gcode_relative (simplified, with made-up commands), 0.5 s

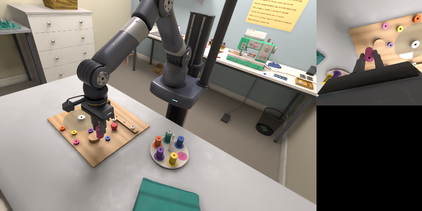R 611 -12 97, 0 0 -100, -1 -100 0, 26. Base. Camera 889 354 546, -72 -37 -58, -54 83 14

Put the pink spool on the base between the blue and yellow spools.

G91 G1 X-38.5 Y69.9 Z78.0 A-0.1 B0.2 C8.5 S20.5
